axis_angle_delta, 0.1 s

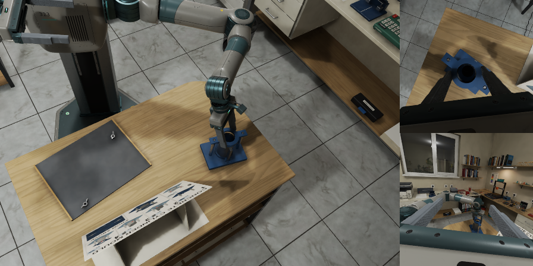R 367 71 1361, 6 100 -7, 100 -6 -6, 128. L 553 580 944, 18 26 -95, 82 -57 -1, 80. Base. Camera 1174 267 2052, -50 16 -85, 15 98 10

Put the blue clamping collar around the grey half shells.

right position: 0.0 0.0 0.0; rotation: -0.96 0.26 -0.04 0.1
left position: -0.1 -0.1 -0.6; rotation: 0.39 -0.87 -0.30 0.1; gripper: 7.0
base: 0.0 0.0 0.0
